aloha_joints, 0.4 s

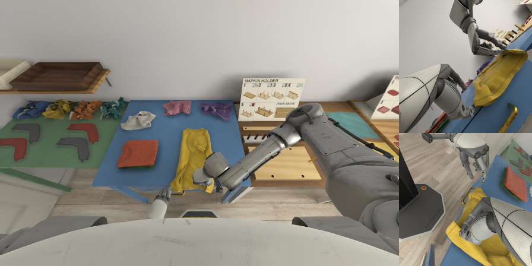R joints 63 33 -115 128 28 -56 39, 313 -37 825, 1 -36 -93, 3 93 -36, 0, tips 17 43 134, 18 57 135, 7 48 68, -11 47 60. L joints -53 5 -28 113 -4 18 -22, 270 157 818, 72 0 -70, -66 31 -68, 28, tips 13 -20 134, 16 -82 135, 7 -47 80, -10 -43 71. Torso joints 841. Base. Head 0 54. Camera 125 0 1530, 59 0 -81, 0 -100 0
[-0.926, 0.095, -0.491, 1.980, -0.062, 0.319, -0.382, 0.27, 0.013, -0.020, 0.134, 0.016, -0.082, 0.135, 0.007, -0.047, 0.080, -0.010, -0.043, 0.071, 1.094, 0.578, -2.011, 2.230, 0.495, -0.984, 0.685, 0.00, 0.017, 0.043, 0.134, 0.018, 0.057, 0.135, 0.007, 0.048, 0.068, -0.011, 0.047, 0.060, 0.841, 0.000, 0.000, 0.000, 0.001, 0.943]

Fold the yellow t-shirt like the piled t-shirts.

[-0.895, 0.196, -0.559, 2.053, 0.377, 0.302, -0.748, 0.28, 0.013, -0.019, 0.134, 0.016, -0.082, 0.135, 0.007, -0.047, 0.080, -0.010, -0.043, 0.071, 1.099, 0.563, -2.011, 2.223, 0.509, -0.994, 0.688, 0.00, 0.018, 0.058, 0.128, 0.020, 0.045, 0.129, 0.007, 0.048, 0.068, -0.011, 0.047, 0.060, 0.840, 0.000, 0.000, 0.000, 0.000, 0.943]
